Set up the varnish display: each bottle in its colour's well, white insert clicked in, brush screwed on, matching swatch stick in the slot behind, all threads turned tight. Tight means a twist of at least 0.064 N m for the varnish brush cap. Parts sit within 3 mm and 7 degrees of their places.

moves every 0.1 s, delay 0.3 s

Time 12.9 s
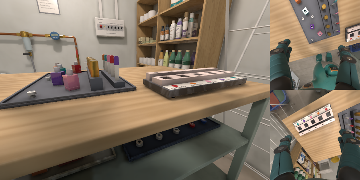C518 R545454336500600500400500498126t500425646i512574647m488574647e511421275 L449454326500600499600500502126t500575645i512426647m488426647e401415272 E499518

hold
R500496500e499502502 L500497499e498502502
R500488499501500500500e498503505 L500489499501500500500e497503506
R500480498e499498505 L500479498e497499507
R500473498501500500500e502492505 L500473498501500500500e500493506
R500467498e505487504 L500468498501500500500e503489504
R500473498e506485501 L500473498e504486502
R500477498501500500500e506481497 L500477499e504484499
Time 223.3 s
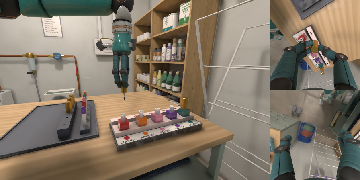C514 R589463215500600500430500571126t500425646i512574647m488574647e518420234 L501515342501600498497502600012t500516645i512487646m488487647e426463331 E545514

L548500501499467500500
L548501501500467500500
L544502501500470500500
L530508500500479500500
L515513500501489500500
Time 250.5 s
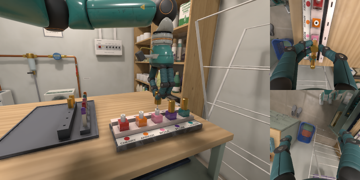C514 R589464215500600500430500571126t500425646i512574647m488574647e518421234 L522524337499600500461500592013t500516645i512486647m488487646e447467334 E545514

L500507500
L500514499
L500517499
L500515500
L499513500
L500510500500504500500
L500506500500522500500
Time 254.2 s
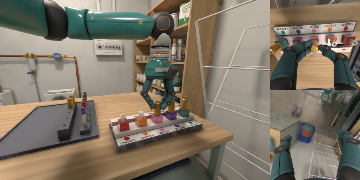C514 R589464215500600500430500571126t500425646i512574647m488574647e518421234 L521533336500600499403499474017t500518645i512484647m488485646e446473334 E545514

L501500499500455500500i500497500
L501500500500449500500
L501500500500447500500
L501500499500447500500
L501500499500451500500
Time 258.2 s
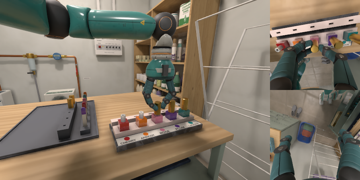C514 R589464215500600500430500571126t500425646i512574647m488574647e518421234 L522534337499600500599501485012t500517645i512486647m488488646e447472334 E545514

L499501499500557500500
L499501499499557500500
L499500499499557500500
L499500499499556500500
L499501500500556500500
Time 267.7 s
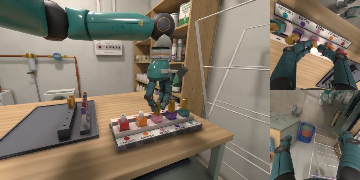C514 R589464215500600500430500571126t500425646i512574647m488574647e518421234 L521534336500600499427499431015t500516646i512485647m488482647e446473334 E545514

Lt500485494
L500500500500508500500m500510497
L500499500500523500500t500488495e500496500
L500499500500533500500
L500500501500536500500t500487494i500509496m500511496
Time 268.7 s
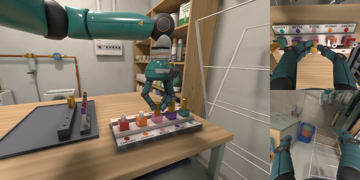C514 R589464215500600500430500571126t500425646i512574647m488574647e518421234 L521534336499600499403499477011t500514645i512487646m488485646e446472334 E545514

Lt500491497i500507498m500506498
Lt500501500i500501500m500501500
Lt500502500i500499500m500499500
Lt500503500i500497500m500497500
Lt500503500i500496500m500496500
Lt500506500i500491500m500493500
Lt500506500m500493500
Li500495500m500497500
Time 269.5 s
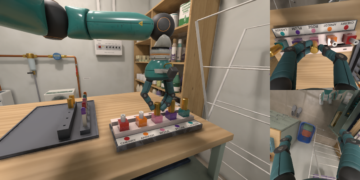C514 R589464215500600500430500571126t500425646i512574647m488574647e518421234 L521534336499600499402499478017t500518645i512485647m488482646e446472334 E545514

hold
hold
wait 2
L501488500500498500500
L503477501500494500500t500501500i500499500m500499500
L508474503500484500500
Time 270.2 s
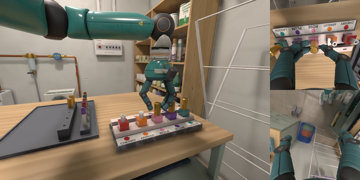C514 R589464215500600500430500571126t500425646i512574647m488574647e518421234 L521534336499600499402499479030t500524645i512477647m488477646e446472334 E545514

L513479504500474500500
L516486505500469500500
L516493506500467500500
L516498506500466500500
L515500506501467500500
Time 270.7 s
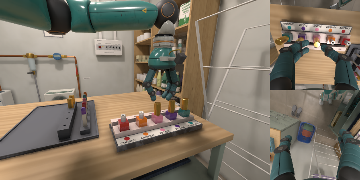C514 R589464215500600500430500571126t500425646i512574647m488574647e518421234 L525524338500600499412499452031t500525645i512476647m488476646e451469334 E545514

L516500506501467500500
L516500506500467500500
L516500506500467500500
L516500506500466500500
L516500505501466500500
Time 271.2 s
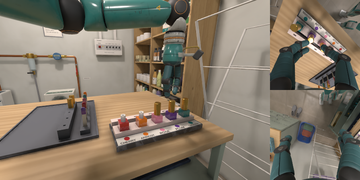C514 R589464215500600500430500571126t500425646i512574647m488574647e518421234 L535523341499600499462499408031t500525645i512476647m488476646e460469333 E545514

L516500505501467500500
L516500506501467500500
L516500506500467499500e516497495
L516501506500467499500
L515502506501468500500
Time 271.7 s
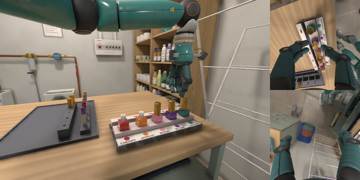C514 R589464215500600500430500571126t500425646i512574647m488574647e518421234 L543523344499600499523499403031t500525645i512476647m488476646e470469330 E545514

L511508504501476500500
L507512502500484500500
L503510501500492500500
hold
hold
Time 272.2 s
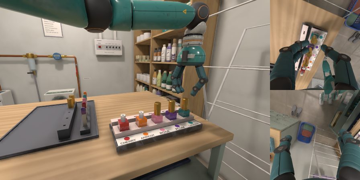C514 R589464215500600500430500571126t500425646i512574647m488574647e518421234 L550526347499600499566500425031t500525645i512476647m488476646e478470328 E545514

hold
L499509501
L499517502
L499519502
L500514501t500496500i500505500m500504500
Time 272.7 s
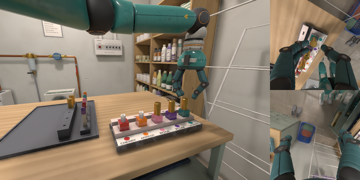C514 R589464215500600500430500571126t500425646i512574647m488574647e518421234 L550529347499600499568500427031t500525645i512476647m488476646e478471328 E545514

L500508500t500495500m500505500
Lt500495500i500505500
Lt500495500i500506500m500505500
Lt500495500i500505500m500505500
Lt500495500i500506500
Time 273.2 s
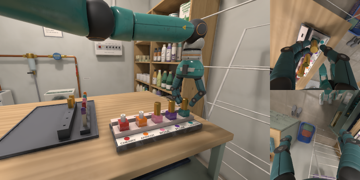C514 R589464215500600500430500571126t500425646i512574647m488574647e518421234 L550534347500600499568500427022t500520645i512481647m488481646e478474328 E545514

Lt500495500i500503500m500505500
Lt500501500i500501499m500505500
Lt500496498i500505498m500502499
Lt500489495i500511496m500507497
Lt500484493i500512496m500508496
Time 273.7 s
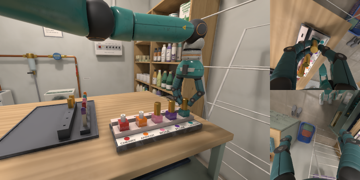C514 R589464215500600500430500571126t500425646i512574647m488574647e518421234 L550534347500600499568500427015t500517646i512484647m488485647e478474328 E545514

Lt500485494m500509496
L500500500500503499500
L499499500500519499500t500487495
L499500499500535500500
L499500500500543501500t500485494i500514495m500509497
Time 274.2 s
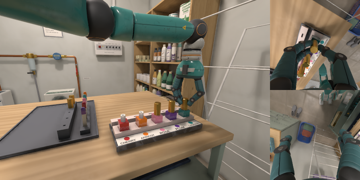C514 R589464215500600500430500571126t500425646i512574647m488574647e518421234 L550534347500600499567499425012t500515645i512485647m488486646e478474328 E545514

L499500500500545500500t500483493i500516494m500509497
L500499500500545500500t500482491i500518492m500510496
L500500500500543500500t500482492i500520492m500507497
L500500500500528500500i500523491m500505498
L500500499500511500500i500524490m500502499
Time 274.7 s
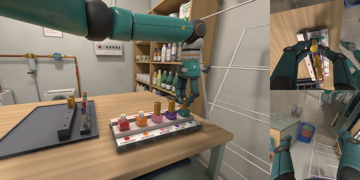C514 R589464215500600500430500571126t500425646i512574647m488574647e518421234 L549534347500600499499499400010t500514645i512483648m488491645e477474328 E545514

hold
hold
Lt500492497i500513496m500501500
Lt500500499i500501500m500501500
L501500500t500501500i500499500m500498500
L501500500t500503500i500498500m500497500
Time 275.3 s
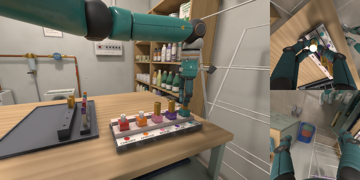C514 R589464215500600500430500571126t500425646i512574647m488574647e518421234 L549534347500600500475500403008t500513644i512481648m488493644e477474328 E545514

Lt500503500i500497499m500495500
Lt500508500i500494499m500488501
Li500496498m500484502
Lt500506501i500498499m500485503
Li500501500m500493502
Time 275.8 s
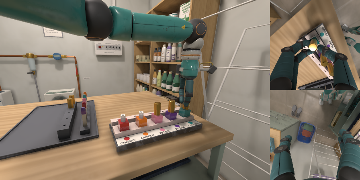C514 R589464215500600500430500571126t500425646i512574647m488574647e518421234 L550534347500600500474500403018t500518645i512477648m488489644e477474328 E545514

Li500502500m500499501
Lt500501500m500501500
hold
Li500501500
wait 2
L499489500
L498477500500499500500t500501500
L491468502500494500500
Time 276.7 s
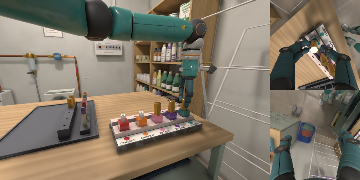C514 R589464215500600500430500571126t500425646i512574647m488574647e518421234 L549534347500600500474500403030t500524645i512477647m488477646e477474328 E545514

L480469503500488500500
L466477505500479500500
L455488507499472500500
L448496508499469500500
L446499508499468500500
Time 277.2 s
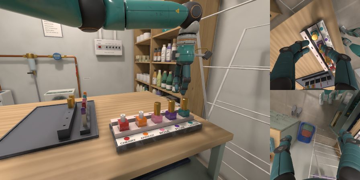C514 R589464215500600500430500571126t500425646i512574647m488574647e518421234 L538520349500600500498500400031t500525645i512477647m488477646e468467331 E545514

L446499508500467500500
L446500508500467500500
L446500509499467500500
L446500509499468500500
L446500509499468500500
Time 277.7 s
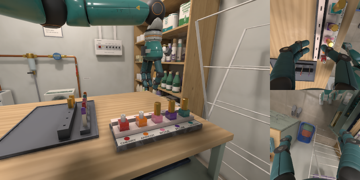C514 R589464215500600500430500571126t500425646i512574647m488574647e518421234 L512519353501600500550500413031t500525645i512477647m488477646e440464333 E545514

L446500508499468501500
L447499508500467501500
L446499508500467500500
L446500509500468500500
L446500509500468500500
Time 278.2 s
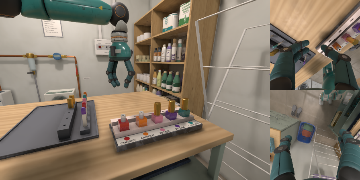C514 R589464215500600500430500571126t500425646i512574647m488574647e518421234 L483519358500600499591500458031t500525645i512477647m488477646e415459327 E545514

L447500508500468500500
L445500508499467500500
L446500508499467500500
L448501508500469501500
L456509507500474501500
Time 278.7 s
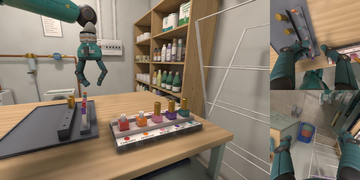C514 R589464215500600500430500571126t500425646i512574647m488574647e518421234 L452519363501600499597499524031t500525645i512477647m488477646e398450314 E545514

L466516506500480500500
L479521503500488500500
L489522501500494501500
L497520500
L499517500
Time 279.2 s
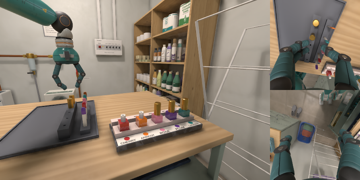C514 R589464215500600500430500571126t500425646i512574647m488574647e518421234 L434525366501600499582500557031t500525645i512477647m488477646e392446307 E545514

L501510500
hold
L500500500
hold
hold
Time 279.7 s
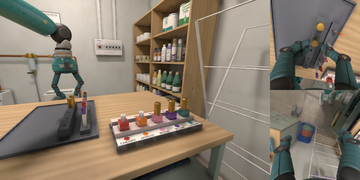C514 R589464215500600500430500571126t500425646i512574647m488574647e518421234 L433532366500600499581500558031t500525645i512477647m488477646e393447309 E545514

hold
L500509501
L500517501501500499500
L500519500
L500515499500500500500
L501509500
hold
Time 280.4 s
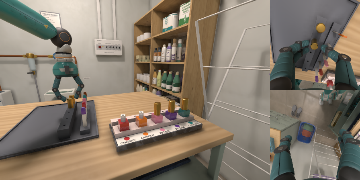C514 R589464215500600500430500571126t500425646i512574647m488574647e518421234 L433538366501600500581499558031t500525645i512477647m488477646e394448310 E545514

L500500500
Lt500496500i500505500m500504500
Lm500505500
Lt500495500i500506500
Lt500496500i500506500m500505500
Lt500496500i500506500m500505500
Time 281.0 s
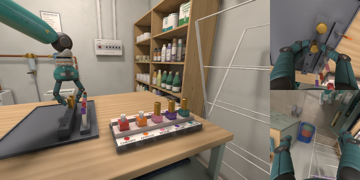C514 R589464215500600500430500571126t500425646i512574647m488574647e518421234 L433540366501600499581500559027t500523645i512479647m488478646e394449311 E545514

Lt500496500i500506500m500505500
Lt500495500i500506500m500505500
Lt500501500i500500499m500505500
Lt500497499i500504498m500502499
Lt500492497i500507497m500505498
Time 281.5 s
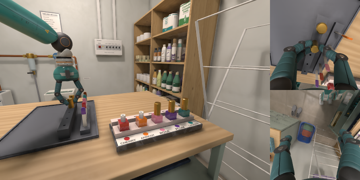C514 R589464215500600500430500571126t500425646i512574647m488574647e518421234 L433540366501600499581500559015t500518646i512486648m488485647e394449311 E545514

Lt500487495i500510497m500506497
Lt500490496i500507498m500505498
L500499500i500508498m500506498
L500493500i500508497
L500486500
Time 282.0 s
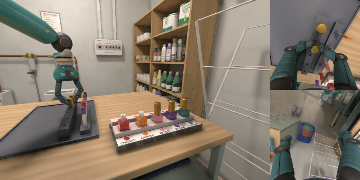C514 R589464215500600500430500571126t500425646i512574647m488574647e518421234 L433540366501600499581500559013t500517645i512487647m488486646e394449311 E545514

L500480500
L501477500
L500479500
L500483500
L500490500
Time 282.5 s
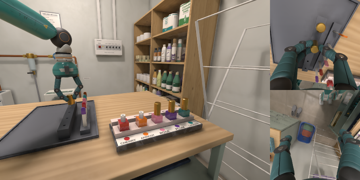C514 R589464215500600500430500571126t500425646i512574647m488574647e518421234 L433534366501600499581500558013t500517645i512487647m488486646e393447308 E545514

L500496500
hold
hold
L501488500500499500500
L505476498500496500500
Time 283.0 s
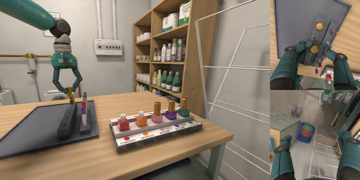C514 R589464215500600500430500571126t500425646i512574647m488574647e518421234 L433527366501600499581500558013t500517645i512487647m488486646e392446307 E545514

L517472492500488500500e498500498
L531477486499479499500
L543486482499471499500
L547496479499467500500t500491497m500507497
L550500478500465500500t500489496i500509497m500508497
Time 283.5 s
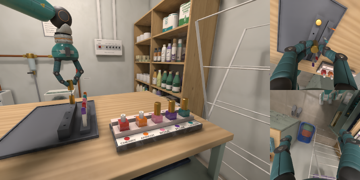C514 R589464215500600500430500571126t500425646i512574647m488574647e518421234 L442516362501600499566500575013t500517645i512487647m488486646e392445307 E545514

L551501478499465500500t500488495i500510496m500509496
L551501478499465499500t500487495i500511496
L550501478499464499500
L550500477499464500500
L551500477499465500500e533513523
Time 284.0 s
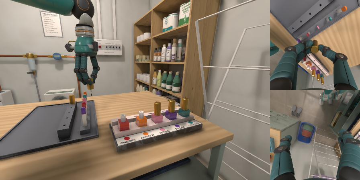C514 R589463215500600500430500571126t500425646i512574647m488574647e518421234 L469516350501600499509501600012t500517645i512487647m488487646e400450316 E545514

L551500478499465500500e536509521
L550500478499464499500e539510519
L549501478499465499500e541511517
L545502480499468500500
L531508485499477500500
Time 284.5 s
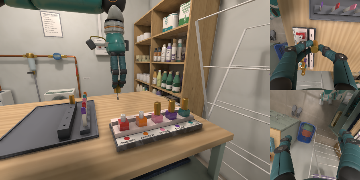C514 R589463215500600500430500571126t500425646i512574647m488574647e518420234 L496516337501600499446502584012t500516645i512487647m488487646e418457328 E545514

L517513492500488500500
L506510497500495499500t500490496i500509496m500508497
Lt500492497i500508497m500506498
hold
Lt500491497
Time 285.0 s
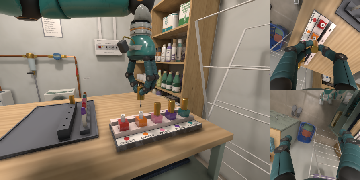C514 R589464215500600500430500571126t500425646i512574647m488574647e518421234 L507520332502600498425502566012t500517645i512487647m488487646e431461332 E545514

L500501500
L500505499500500501500
L500509498
L500510499500500501500
L500509499
hold
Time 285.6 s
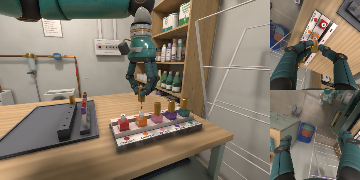C514 R589464215500600500430500571126t500425646i512574647m488574647e518421234 L507521332501600498424502566013t500517645i512487647m488487646e432462332 E545514

L500502500
hold
hold
L500507500
L500514500
L500517500
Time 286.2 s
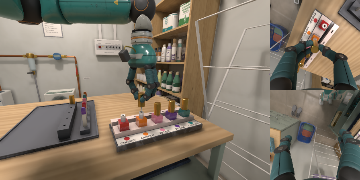C514 R589464215500600500430500571126t500425646i512574647m488574647e518421234 L507524332500600498424501566013t500517645i512487647m488487646e432463332 E545514

L500515500
L500513500
L499510500500504500500
L500505500500523500500
L500502500500544500500
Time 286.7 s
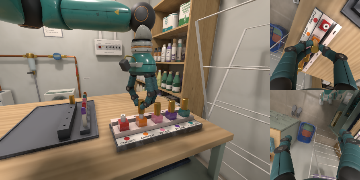C514 R589464215500600500430500571126t500425646i512574647m488574647e518421234 L507531332500600498424501565013t500517645i512487647m488487646e432467333 E545514

L501501500500553500500
L501501500500556500500t500490496
L500501500500556501500t500489496i500509497m500507497e503499501
L500501500500556501500t500488495m500508497
L501501500500556500500t500487495i500510496m500509497
